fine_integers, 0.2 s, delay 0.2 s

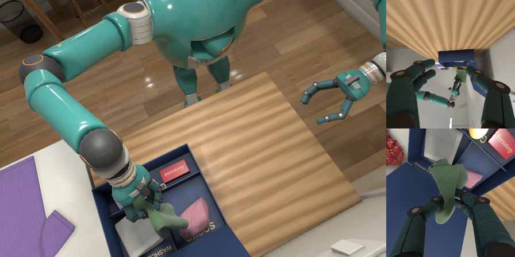R 624 -356 252, 40 2 -92, -62 74 -25, 5, tips 0 -13 146, 12 8 148, -12 9 147. L 521 174 194, 6 -82 -57, 100 1 9, 59, tips 0 39 145, 12 -38 147, -12 -37 147. Base. Camera 719 -216 852, -39 5 -92, 34 94 -9
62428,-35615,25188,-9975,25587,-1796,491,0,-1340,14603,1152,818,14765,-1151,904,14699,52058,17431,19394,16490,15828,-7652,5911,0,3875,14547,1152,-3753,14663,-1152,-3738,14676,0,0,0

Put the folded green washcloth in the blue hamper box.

63426,-39234,24961,-13149,23454,-2789,0,0,183,13930,1152,-415,14169,-1152,-218,14242,52063,17438,19378,16480,15817,-7648,5966,0,3903,14549,1151,-3775,14663,-1152,-3774,14679,2,1,0
